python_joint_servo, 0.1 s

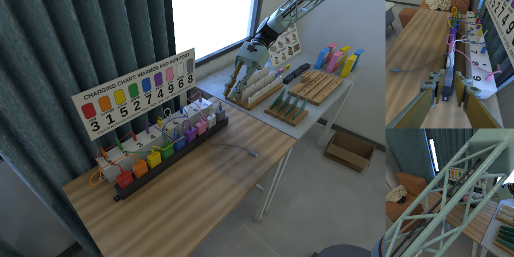R joints 18 53 81 48 72 -134, 900 -27 169, 0 75 -66, 100 0 0, 25. Torso joints 90. Camera 370 714 744, 55 -51 -66, -69 -72 -2
arm.servo_j([0.311, 0.928, 1.420, 0.843, 1.263, -2.346])
arm.gripper.move(0.025)
torso.move(0.090)

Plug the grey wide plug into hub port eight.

arm.servo_j([0.312, 0.930, 1.416, 0.840, 1.270, -2.345])
